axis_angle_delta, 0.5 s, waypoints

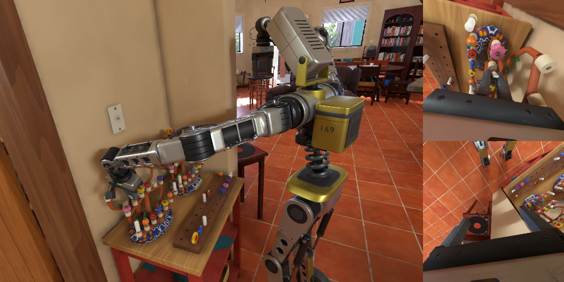R 327 -97 1329, 0 0 -100, 0 100 0, 110. L 410 606 957, 28 -25 -93, 89 42 15, 14. Base. Camera -334 864 1456, 68 -62 -38, -69 -72 -6

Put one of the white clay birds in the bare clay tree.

right position: 0.0 0.0 0.0
left position: 0.0 0.0 -1.0; rotation: 0.12 -0.21 0.97 0.4; gripper: 2.9
base: 0.0 0.0 0.0
